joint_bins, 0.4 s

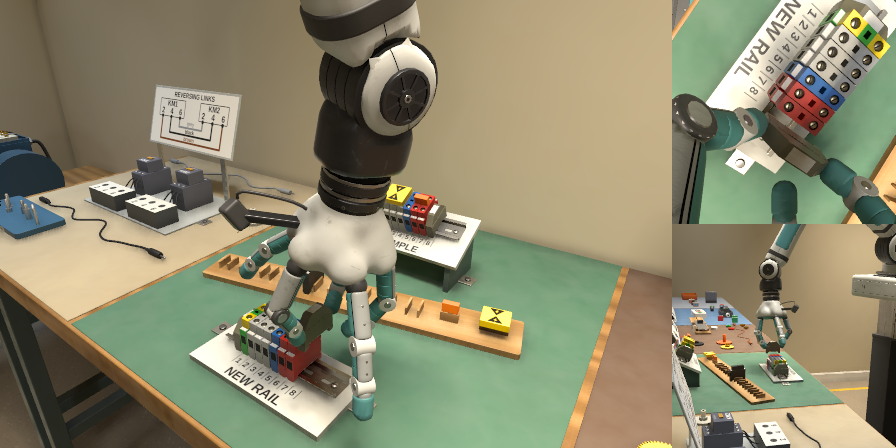R joints 24 40 114 27 30 -10, 514 -140 937, 9 21 -97, 79 -61 -6, 45, tips 0 -31 147, 101 -33 138, 19 27 147, -16 23 145, -102 -33 138. Torso joints 812. Camera 144 -244 1220, 89 21 -41, 23 -97 -1

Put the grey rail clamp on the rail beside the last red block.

126 140 124 131 120 127 49 128 128 128 128 128 128 128 128 128 128 128 128 128 128 128 128
